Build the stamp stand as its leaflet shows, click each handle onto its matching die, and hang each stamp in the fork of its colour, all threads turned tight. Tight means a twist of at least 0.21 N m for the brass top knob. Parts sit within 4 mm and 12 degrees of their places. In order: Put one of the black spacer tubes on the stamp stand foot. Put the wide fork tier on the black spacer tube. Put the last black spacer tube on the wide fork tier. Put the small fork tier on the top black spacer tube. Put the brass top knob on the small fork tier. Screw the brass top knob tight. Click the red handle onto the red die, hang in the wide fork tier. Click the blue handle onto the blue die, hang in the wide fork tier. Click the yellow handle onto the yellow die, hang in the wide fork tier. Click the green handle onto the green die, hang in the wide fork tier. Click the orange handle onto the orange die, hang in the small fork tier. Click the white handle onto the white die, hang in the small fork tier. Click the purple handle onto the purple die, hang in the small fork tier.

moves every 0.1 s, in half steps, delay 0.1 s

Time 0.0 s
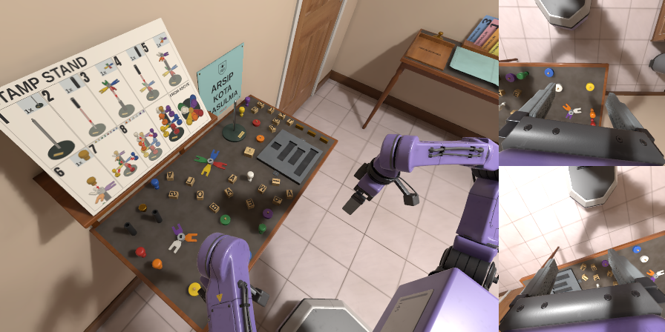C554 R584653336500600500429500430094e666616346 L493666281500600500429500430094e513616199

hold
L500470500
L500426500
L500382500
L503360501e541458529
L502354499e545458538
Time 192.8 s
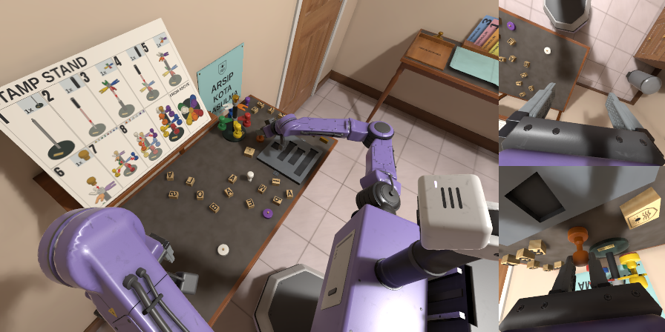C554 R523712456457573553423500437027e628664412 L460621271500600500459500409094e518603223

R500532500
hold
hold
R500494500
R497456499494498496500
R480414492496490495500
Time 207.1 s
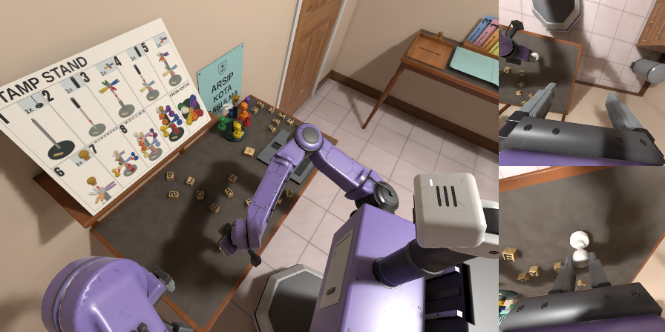C554 R489703322466591523444500417027e550641381 L460631259496600503443500418094e517609204

R575424588499486498500 L502588397508538507500e492618377
R577426587502486499500 L502588393508538507500e496632389
R577426587502486499500 L503588390508538507500e502642402
R577426587502486499500 L503586390507536505500e511642417
R573432583501486497500 L504586392507536505500e520640431
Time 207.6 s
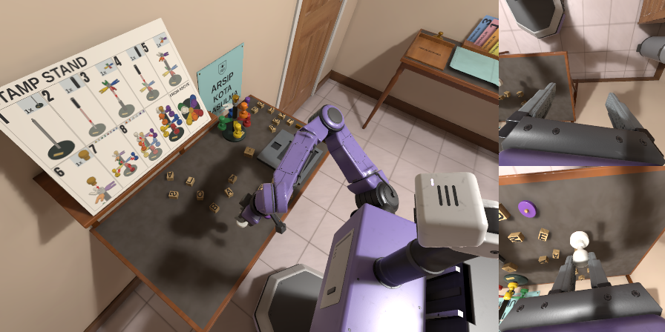C554 R503687338464591519452499412027e569637398 L460648238491599511423500436094e516633178

R564440574501486497500 L502588393507536505500
R544458550 L502588393509536505500
L503588390508536503500
L503588390508538503500e550602470
L503590390508538503500e555588476
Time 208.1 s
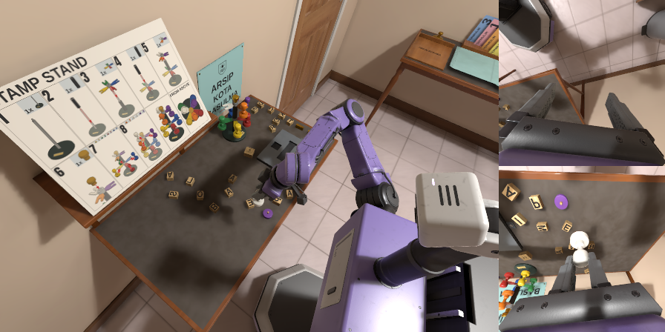C554 R515676351463592516460500409027e587638407 L461666216491598519409500458094e522660166

L504590392510538502500e557568480
L506588391510536502500e557558484
L507586390510536502500e554548488
L506586393510538502500e547536491
L507580399509540500500e534518493
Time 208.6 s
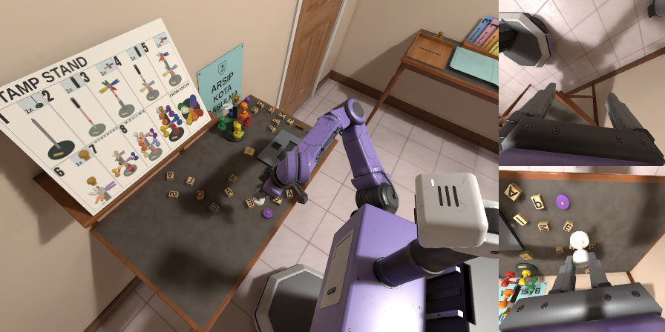C554 R515676352463592516460500409027e587638407 L462683194495596528401500483094e533675162

L507570412509540500500e526508494
L506546442507530501500e513498496
L503524470
hold
hold
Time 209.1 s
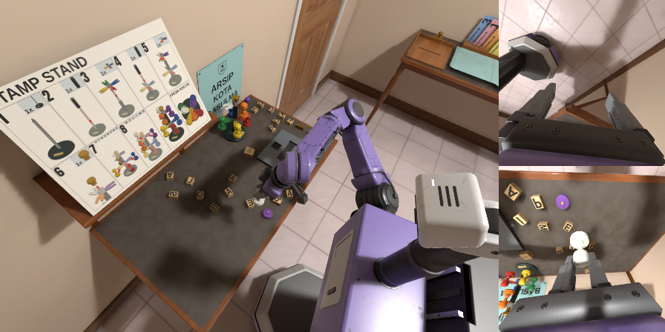C554 R515676352463592516460500409027e587638407 L463696178502594535400500506094e539678161

hold
hold
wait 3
B500500496
B500500485
B500500468
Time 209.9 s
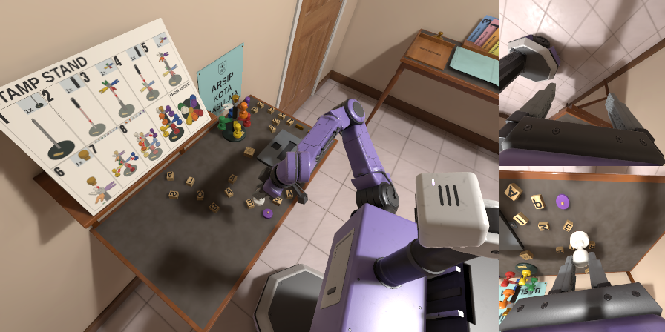C554 R515676352463592516459500409027e588638407 L462696178502594534400500507094e539678161

R504500503 L499500503 B500500451
L498498505 B500500438
B500500430
B500500427
L501500502 B500500430
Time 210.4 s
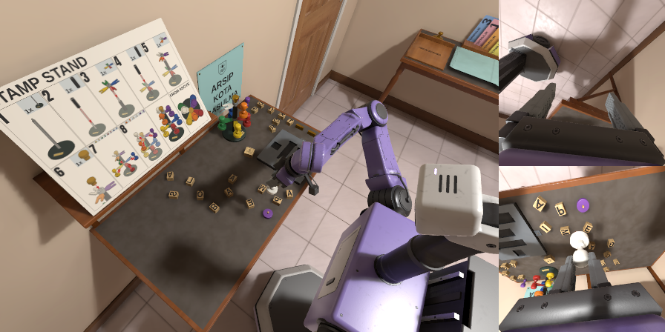C554 R529676365467592523444500417027e610638407 L447696204508594534403500524094e519677173

B500500437
B500500447
B500500461
L501500497 B500500478
R497500499 L500500496 B503500494
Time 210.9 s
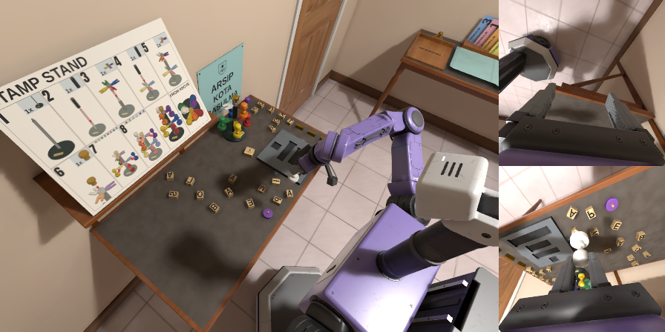C554 R549676378472592529428500431027e637638402 L434696237515594531410500544094e498677192

L499500494 B512500501
B525500502
B539500500
R495504507 B551500500
B559500500
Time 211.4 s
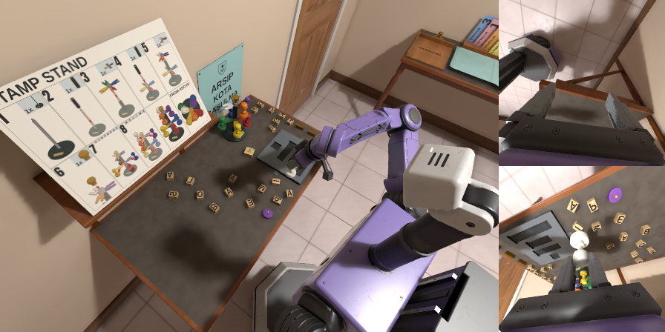C554 R544676384472591530427500431027e632638408 L428696244515594531411499545094e491677200

B564500500
B566500500
B566500500
B562500500
B555500500
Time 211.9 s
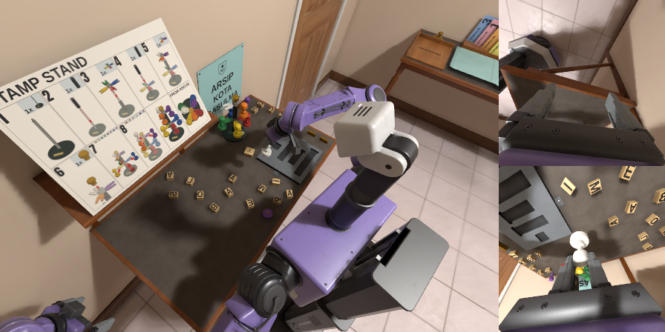C554 R521676408473592529427500431027e610637432 L405696269515594531411500545094e469677223

B545500500
B533500500
B520500500
hold
hold
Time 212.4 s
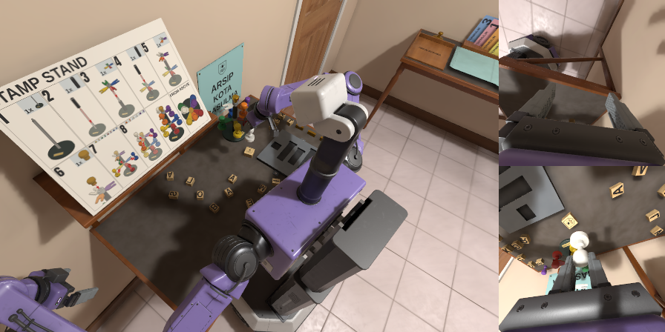C554 R507677424473592529427500431027e595637447 L391697285516594531411500545094e455677239

hold
L502500499
hold
hold
hold
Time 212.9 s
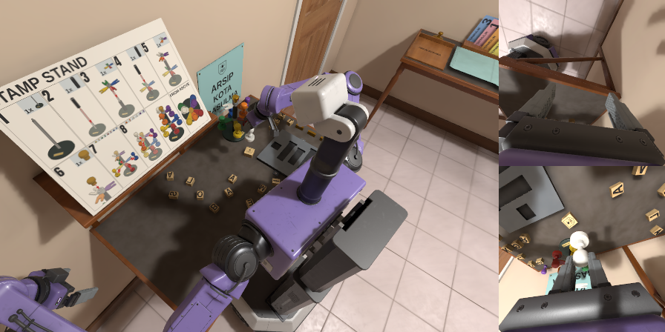C554 R507676424473592529427500431027e595637447 L391696284515594531411500545094e455677239

hold
hold
hold
hold
hold
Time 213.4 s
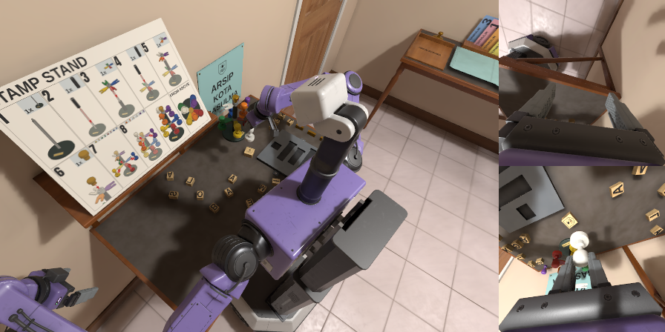C554 R507676424473592529427500431027e595637447 L391696284515594531411500545094e455678239

hold
R488498526502524499500
R473496550503548501500
R449494575504568503500e439464487
R431492584503574505500e422466484
R412492584502576508500e404468479
R397494582500576509500e389472471
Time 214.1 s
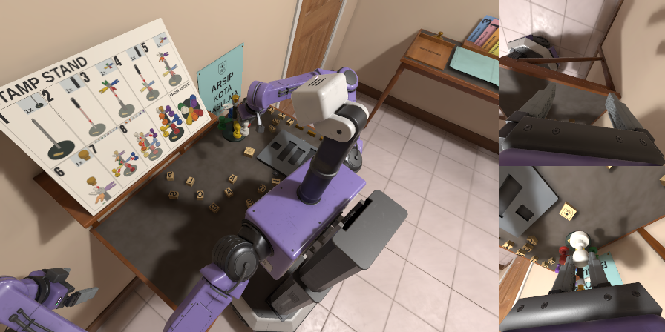C554 R501676433483591537410500456027e587633446 L391696284515594531411500545094e455678239

R392496580497576508500e379478465
R396498583498576505500e376488457
R409500588499576503500e376498453
R428502590499576498500e377508446
R455504573500574496500e395510446
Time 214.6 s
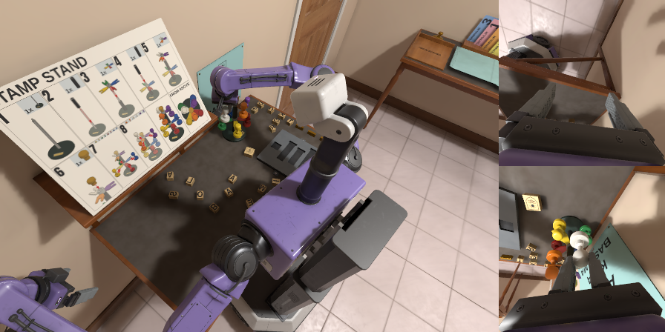C554 R480675450501592540400497509027e563629438 L391696284515594531411500545094e455678239

R479506550500568496500e418510453
R496504524501548497500
hold
hold
hold
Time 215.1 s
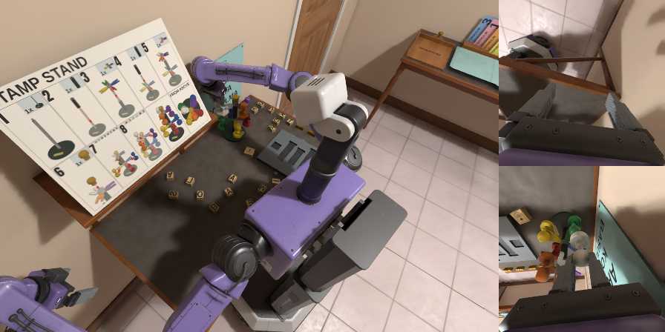C554 R475676460519591535412500548027e548630430 L391697284515594531411500545094e455677239

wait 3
R500500500
hold
hold
R516502488
R534504479e535466503
R546504485e546458503
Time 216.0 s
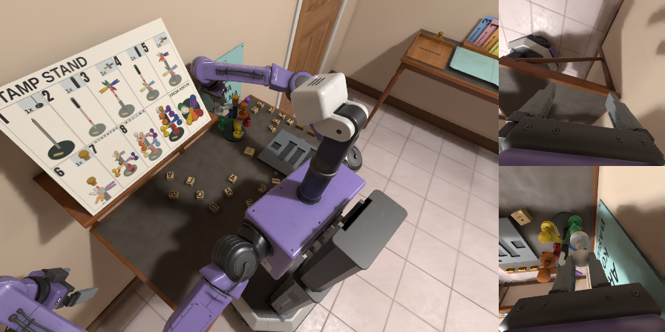C554 R476676460519591536413500549027e548630430 L391697284515594531411500545094e455677239

R546502498e542462500
R535504508e529476501
R522508509e518488505
R512508507
hold
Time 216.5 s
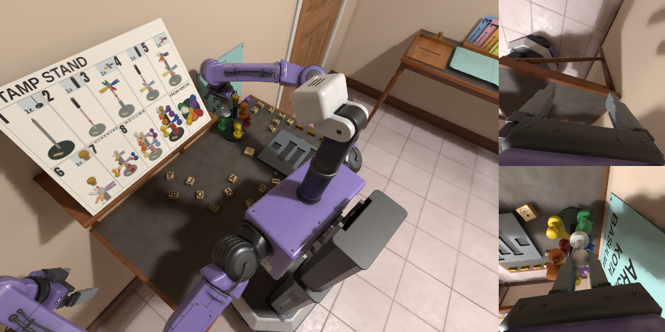C554 R483677459519591535413500549027e556623431 L391696284515594531411500545094e455678239

R503502501
hold
hold
hold
R500500500500502500515
hold
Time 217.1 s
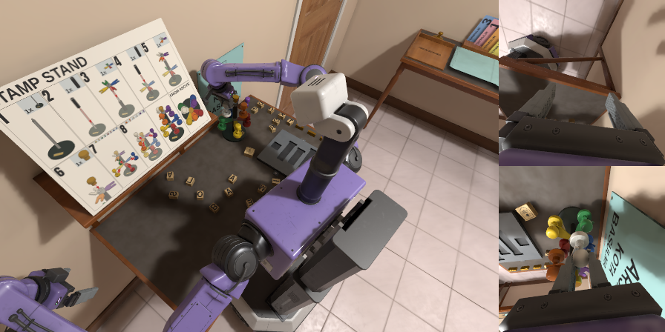C554 R484678460520591535413500549029e556623431 L391696284515594531411500545094e455677239

hold
hold
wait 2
R496466491502494499497
R497434488504486498500
R514418511507468497500e535476499
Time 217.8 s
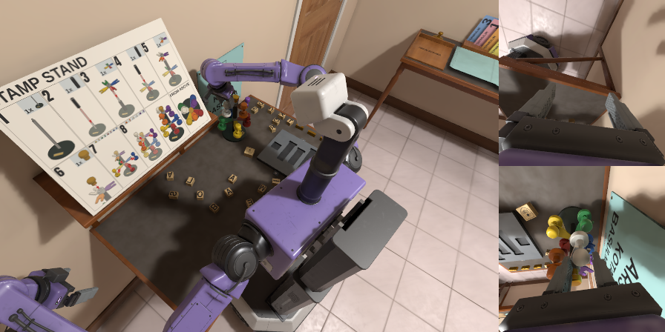C554 R483676459520591536412500548039e556623431 L391696284515594531411500545094e455678239

R540428543512450497500e574490529
R566456577516438497500e610512558
R578482598516432497500e628532569
R578514603517430499500e636556572
R572540599517430499500e635576569
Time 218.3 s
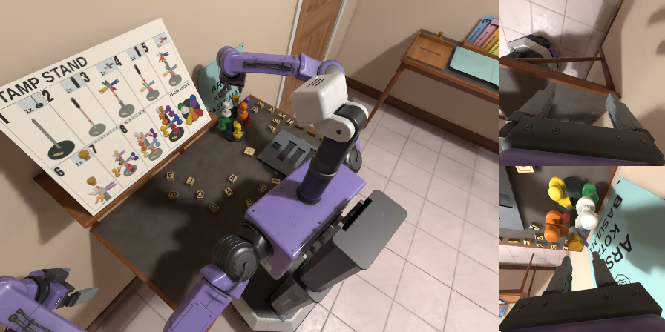C554 R493665470506587548401499514039e570622436 L391696284515594531411500545094e454678239

R564564592515432499500e630590558
R557582586513436500500e623596543
R553592583512438503500e614600530
R550596581512438503500
R547598580513440505500
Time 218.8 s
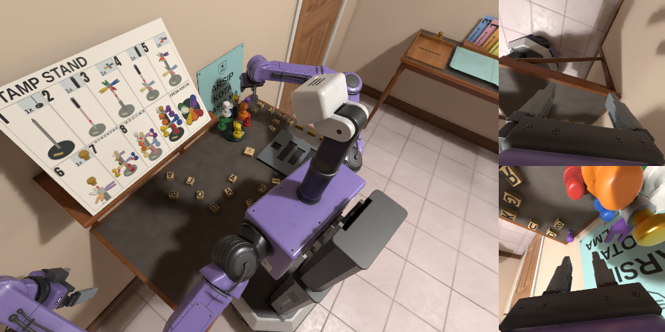C554 R505679488481582554405499468039e596639448 L391696284515594531411500545094e455677239

R544598579512440506500
R541598580512440506500
R535596578510440506500
R523592576510442506500
R508580567508448507500
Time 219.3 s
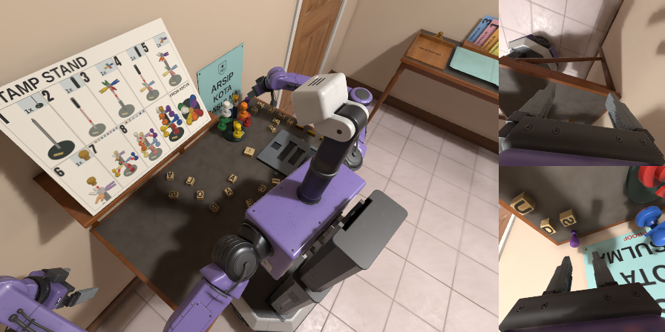C554 R513699504457577546427500432039e614654447 L391696284515594531411500545094e455677239

R500554547505464506500
R497528526
hold
hold
hold
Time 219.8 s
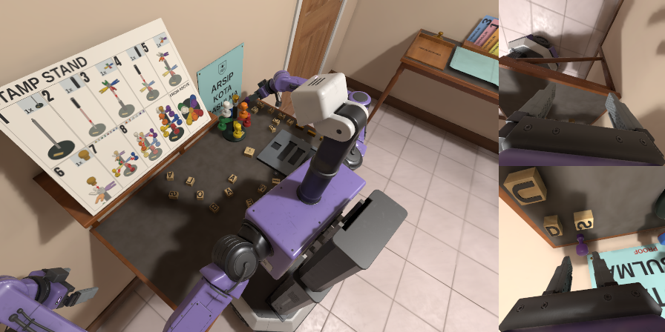C554 R514708512446575539442500419039e615659447 L391696284515594531411500545094e455677239

hold
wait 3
R478520515
R458540529503500501500
R450552535
R457550530
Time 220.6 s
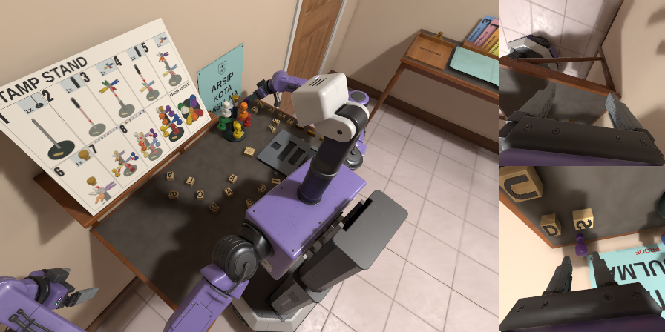C554 R511710513446575539442500419039e612659448 L391696284515594531411500545094e455677239

R474532519500500500500e465514510
hold
hold
hold
hold
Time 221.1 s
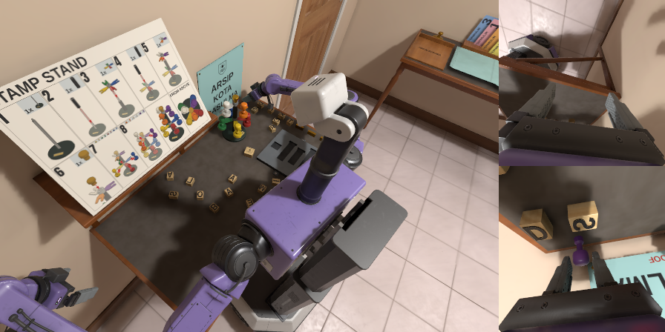C554 R505716517446574539442500419039e604661451 L391696284515594531411500545094e455677239

hold
R500500500500500500461
hold
hold
hold
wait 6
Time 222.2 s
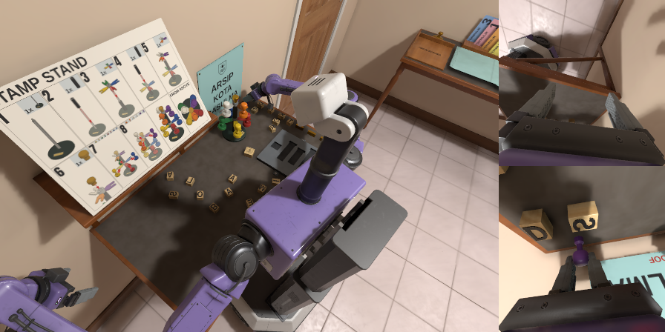C554 R505716517446574539442500419027e604661451 L391696284515594531411500545094e455677239

R501468493500492500500
R504436480499482498500
R512420446499462498500
R522426407498444496500
R529444375497434495500
R534456357497430495500
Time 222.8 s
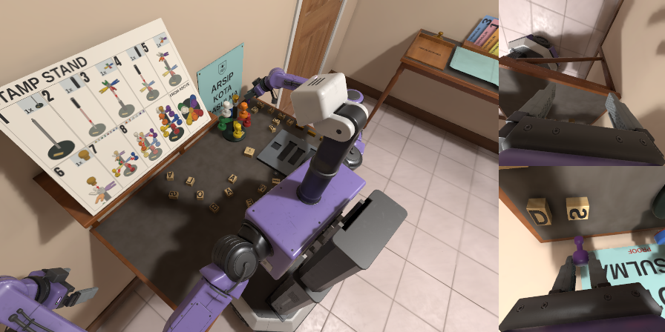C554 R507706511441575530456501410027e610659449 L391696284515594531411500545094e455677239

R538464351497430495500
R538470347497430495500
R538472347499432494500
R538474347499432494500
R536476348499434494500
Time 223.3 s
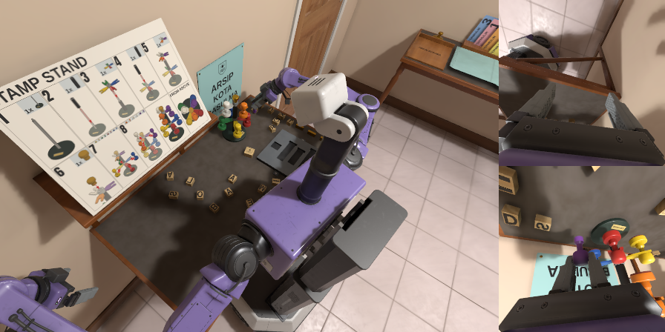C554 R514699482437578500501501400027e623659443 L391696284515594531411500545094e455677239

R535478346501432493500
R533478347501432493500
R532480345503432492500
R529480347503432492500
R526482346504430494500e494498505
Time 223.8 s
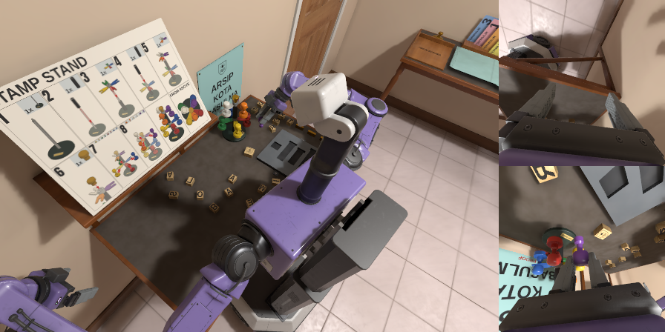C554 R521694451446580474546502411027e629660439 L391696284515594531411500545094e455677239

R523484345504430494500e479494512
R522490346504428494500
R515494346505428493500
R509500347506426495500
R503506348506426495500
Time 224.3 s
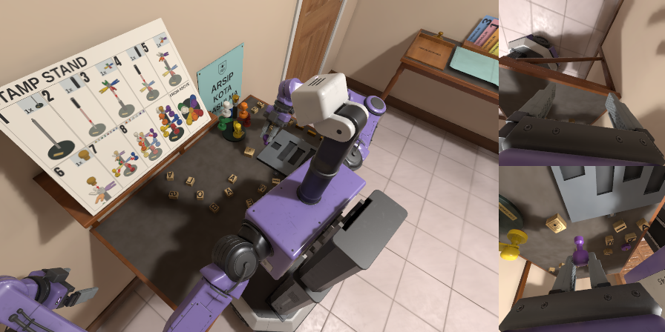C554 R525691420467584456582502442027e626658442 L391696284515594531411500545094e455677239

R496514351507424497500
R488522355505424497500e371470541
R481530358505424497500e345476537
R472538363506424499500e324484526
R468544367506424499500
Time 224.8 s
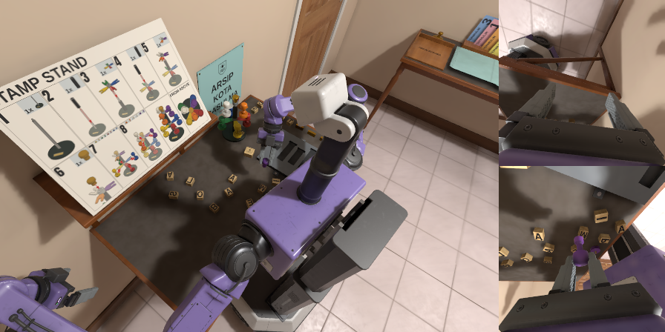C554 R524694391495587451600501491027e604651450 L391696284515594531411500545094e455677239

R466548372505424502500
R469548380505424502500
R481544391504424503500e329512458
R492538409504426505500e355516452
R499526438502446504500
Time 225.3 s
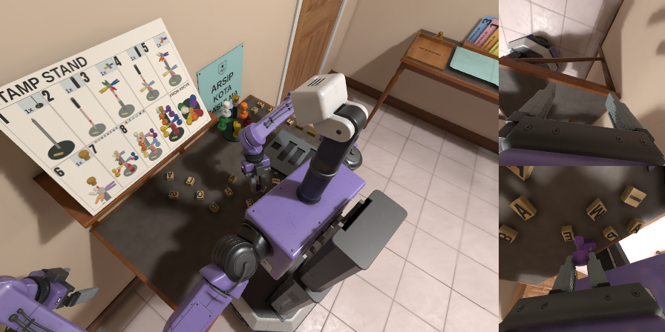C554 R518703366521589459590499544027e566650448 L391696284515594531411500545094e455678239

R502514466
hold
hold
hold
hold
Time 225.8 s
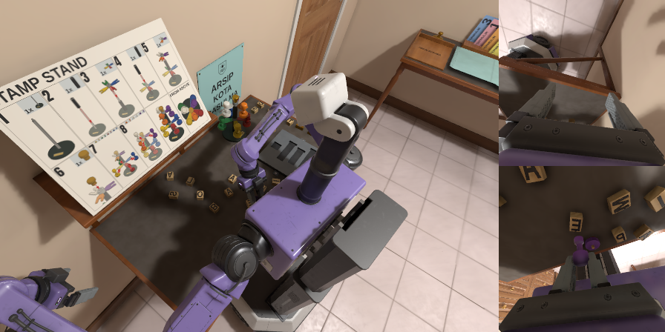C554 R518706358528590466577500564027e554652443 L391696284515594531411500545094e455677239

hold
hold
hold
R523498491490500494500
R543498484481500484500
R562498477471500476500
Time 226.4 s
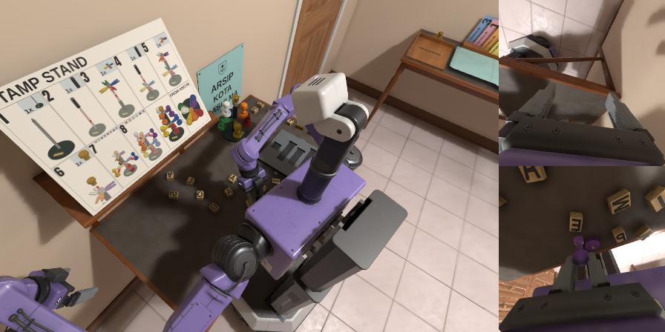C554 R518706358529589465577500563027e555652443 L391696284515594531411500545094e455677239

R568500476470500474500
R558510481474500477500
R542522486481500484500
R524530491489500490500e510542506
R512530497
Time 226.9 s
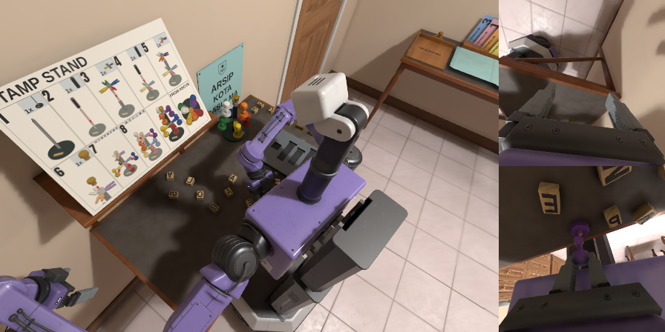C554 R530707354541576450577500563027e560660447 L391696284515594531411500545094e455677239

R504522498
hold
hold
hold
hold
